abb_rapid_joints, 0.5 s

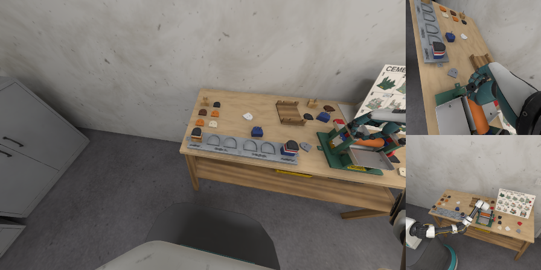R joints 54 48 64 70 -103 -53, 524 -512 158, -3 3 -100, 70 71 1, 18, tips 15 31 124, 24 64 125, 7 64 125, -10 42 56, -22 42 51. Torso joints 288. Base. Camera 107 10 578, 59 13 -80, 19 -98 -2
MoveAbsJ [54.2,48.3,64.4,69.8,-102.8,-52.9], vmax, fine, tool0;
g_MoveTo 17.7;
Set_thumb [15.1,31.2,123.8];
Set_index [23.9,63.8,124.9];
Set_middle [6.6,64.0,124.5];
Set_ring [-10.4,42.4,56.1];
Set_little [-21.8,41.7,50.6];
Set_torso [287.8];
Set_base [0.0,0.0,0.0];

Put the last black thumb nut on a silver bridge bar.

MoveAbsJ [31.3,57.1,92.0,60.6,-80.7,0.4], vmax, fine, tool0;
g_MoveTo 2.7;
Set_thumb [16.1,42.9,120.3];
Set_index [22.7,57.3,123.0];
Set_middle [6.3,58.8,122.9];
Set_ring [-10.6,42.6,55.8];
Set_little [-21.4,41.7,50.6];
Set_base [0.0,0.1,0.0];
